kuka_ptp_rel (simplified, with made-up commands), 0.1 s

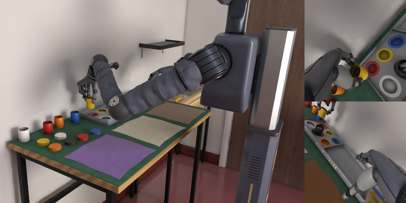R joints 70 84 -88 124 -133 27 -142, 496 -283 122, 27 12 -96, 87 41 29, 96, tips 15 -12 123, 21 106 124, 4 106 125, -13 107 122, -28 104 102. L joints 54 20 -42 82 35 -78 21, 663 107 107, -1 0 -100, -96 29 1, 32, tips 15 -22 124, 24 -68 126, 6 -69 125, -10 -43 56, -22 -41 51. Torso joints 651. Base. Camera -226 1129 541, 45 -84 -31, -87 -49 5

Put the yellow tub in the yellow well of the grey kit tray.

L: PTP_REL {A1 0.59, A2 -2.00, A3 -0.62, A4 -1.38, A5 -0.84, A6 0.17, A7 0.67}
L: GRIP(17.0)
